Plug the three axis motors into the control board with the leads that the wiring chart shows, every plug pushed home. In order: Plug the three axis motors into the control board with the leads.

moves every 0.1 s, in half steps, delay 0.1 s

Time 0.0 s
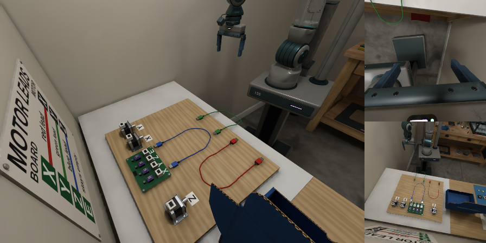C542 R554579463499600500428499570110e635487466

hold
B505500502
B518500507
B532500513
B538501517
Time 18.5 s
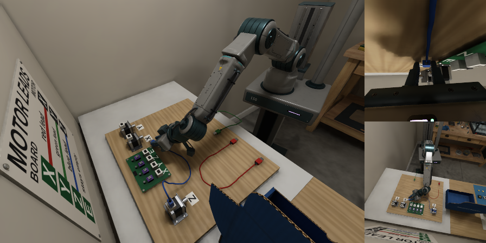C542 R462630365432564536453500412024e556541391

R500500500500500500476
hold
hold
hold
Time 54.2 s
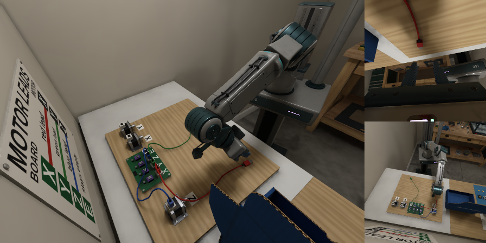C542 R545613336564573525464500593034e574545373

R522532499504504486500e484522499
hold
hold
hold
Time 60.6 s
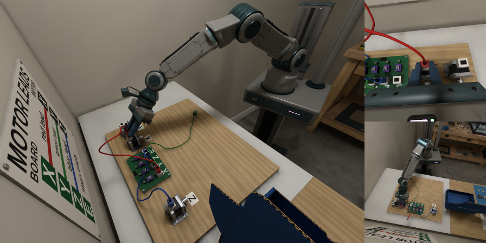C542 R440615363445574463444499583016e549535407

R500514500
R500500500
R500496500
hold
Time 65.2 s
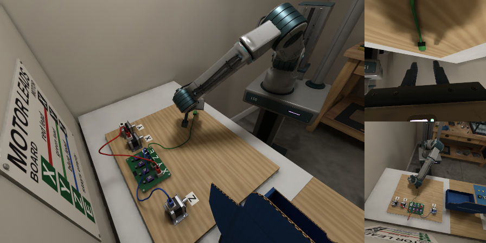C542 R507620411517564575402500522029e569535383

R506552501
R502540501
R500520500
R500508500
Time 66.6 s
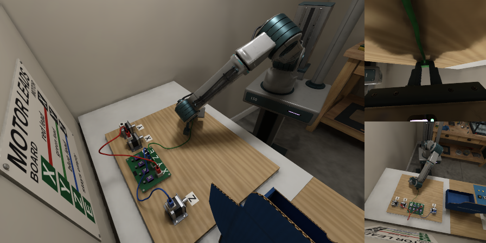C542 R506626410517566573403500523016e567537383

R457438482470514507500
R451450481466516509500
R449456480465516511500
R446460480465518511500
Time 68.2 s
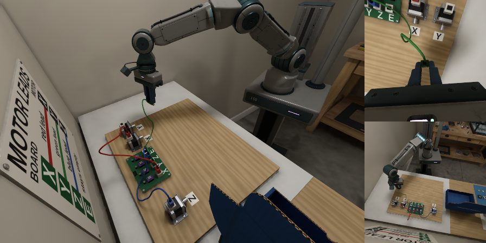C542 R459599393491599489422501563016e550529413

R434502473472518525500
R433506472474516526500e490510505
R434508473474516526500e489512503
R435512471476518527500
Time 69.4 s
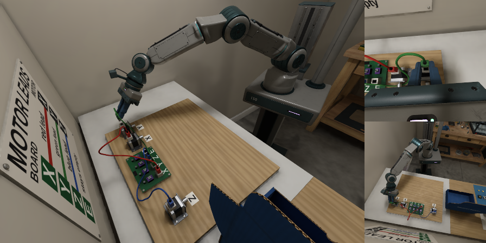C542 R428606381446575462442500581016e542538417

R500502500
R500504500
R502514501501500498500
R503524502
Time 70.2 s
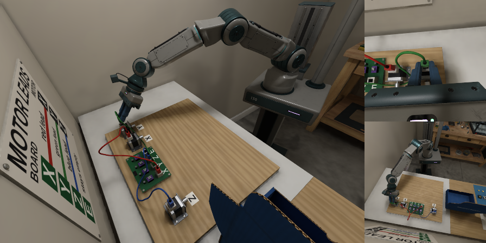C542 R428611381447576462442500581016e541540417

R500518500
R500524500
R500534500
R500538500
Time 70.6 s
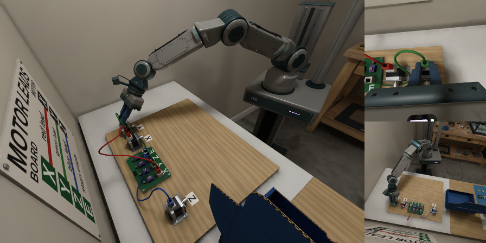C542 R428614381447576462442500581016e541541417

R500538500
R500526500
R500512500
R500498500
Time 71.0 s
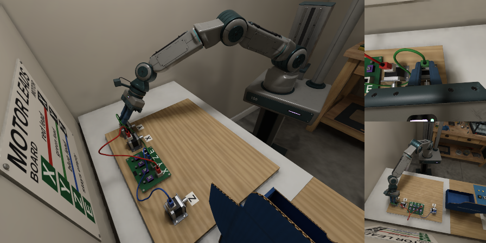C542 R428615381446575461442500581016e540541418

R500496500
hold
hold
R500496500500500500511
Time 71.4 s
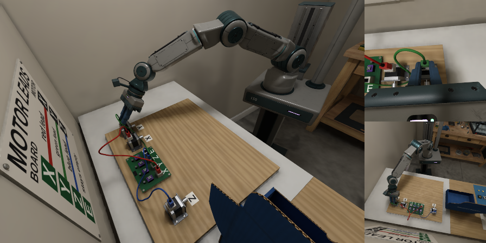C542 R428615381447576462442500581016e541541417

hold
hold
hold
hold
hold
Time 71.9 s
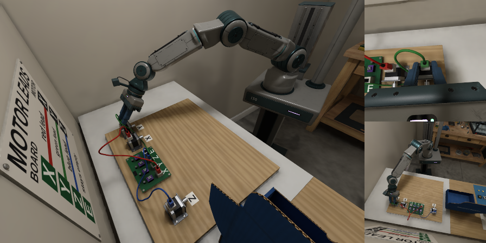C542 R428615381447576462442500581027e541541417

R519472514
R541444528
R559422534501498498500
R564426530503496495500
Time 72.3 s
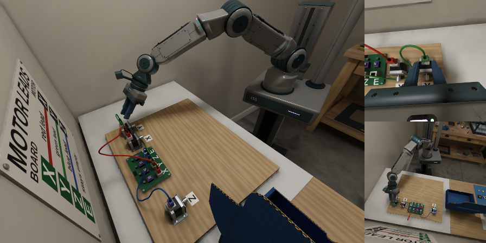C542 R435605386447576462442500581027e547529420

R569432522504494493500
R579434517504494493500
R586438509504494493500e570432501
R588444503506494494528
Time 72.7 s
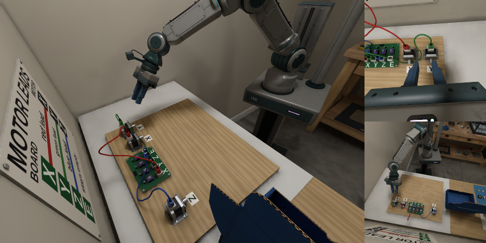C542 R449593389451579462439500579027e556517423

R591452493507492493500
R595458488505494492538
R597462485505494492500
R597466481507494493527
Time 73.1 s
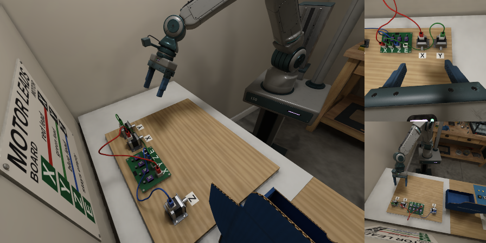C542 R468583387457582463436500577083e572504423

R585472480506494494500
R570480482
R540490489502498497500
R515496495
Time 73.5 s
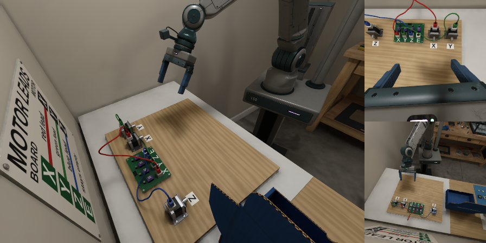C542 R484578383460584464433500574110e586497425

hold
hold
hold
hold
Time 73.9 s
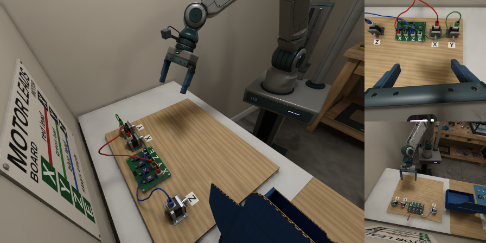C542 R485577383461585465433500574110e587496425

hold
hold
hold
hold
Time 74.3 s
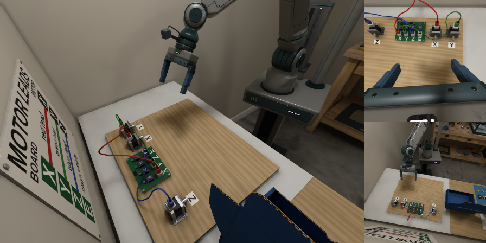C542 R485577383461585465433500574110e587496425

hold
hold
hold
hold
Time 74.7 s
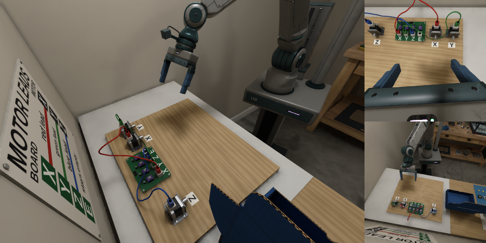C542 R485577383461585465433500574110e587496425

done
